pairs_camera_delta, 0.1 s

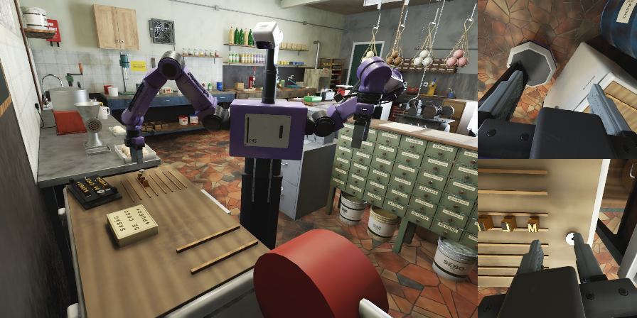R -501 5 1243, -4 94 35, -74 -26 62, 44. L 393 -60 824, -4 94 35, -57 27 -78, 94. Base. Camera 562, 3 -93 -36

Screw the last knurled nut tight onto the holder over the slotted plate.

R: position x=+6 y=+9 z=+42 rotation rx=+1.3 ry=-16.4 rz=-6.1 | L: position x=+0 y=+0 z=+0 rotation rx=+0.0 ry=+0.0 rz=+0.0 | base forward=+0 left=+0 turn_left=+0.0
